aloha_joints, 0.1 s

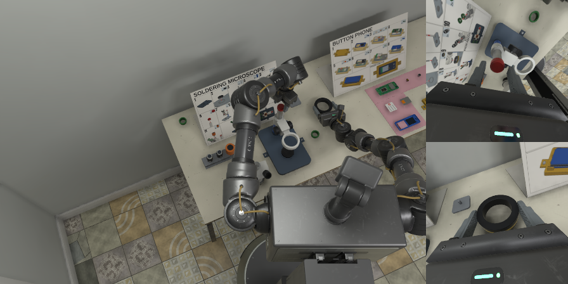R joints 55 14 -118 44 24 -21 -81, 747 -165 36, 89 23 -39, 25 -97 0, 85. L joints 101 -1 -119 61 -70 24 101, 622 76 269, -1 1 -100, -78 -62 0, 47. Torso joints 827. Base. Camera -236 277 1704, 43 6 -90, 1 -100 -6
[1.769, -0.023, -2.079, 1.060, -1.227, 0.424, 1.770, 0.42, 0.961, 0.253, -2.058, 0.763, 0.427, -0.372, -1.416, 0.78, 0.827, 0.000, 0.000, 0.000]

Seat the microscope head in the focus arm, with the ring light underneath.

[1.836, 0.018, -2.058, 1.143, -1.254, 0.467, 1.681, 0.79, 1.020, 0.312, -2.052, 0.919, 0.407, -0.441, -1.449, 0.68, 0.827, 0.000, 0.000, 0.000]
